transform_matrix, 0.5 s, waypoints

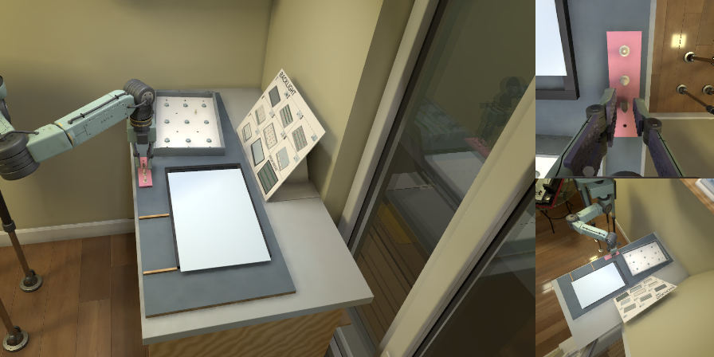R 678 -118 52, 0 0 -100, -100 -6 0, 21. Base. Camera 739 -1239 913, 24 74 -63, 97 -20 13
matrix: 0.062 -0.998 -0.002 0.678 -0.998 -0.062 0.002 -0.118 -0.003 0.002 -1.000 0.052; gripper: 0.021
base: 0.000 0.000 0.000

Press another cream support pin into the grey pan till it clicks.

matrix: 0.063 -0.998 -0.001 0.678 -0.998 -0.063 0.004 -0.118 -0.004 0.001 -1.000 0.040
base: 0.001 0.000 0.000
